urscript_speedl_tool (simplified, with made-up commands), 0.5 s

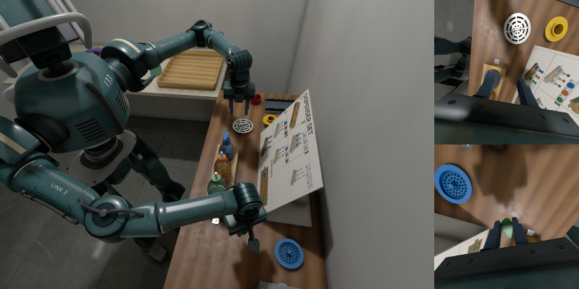R 45 690 244, 1 100 0, -93 1 -38, 24. L 55 571 660, 0 100 0, 99 0 -14, 46. Base. Camera 1624, -4 76 65, 100 5 0

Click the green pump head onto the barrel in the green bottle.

right: speedl(in_tool([-0.066, 0.007, -0.182, -0.01, 0.00, -1.92]), a=5)
right: rq_move(255)
left: speedl(in_tool([0.000, 0.000, 0.000, 0.00, 0.00, 0.00]), a=5)
left: rq_move(148)
set_base([0.000, 0.000, 0.000])
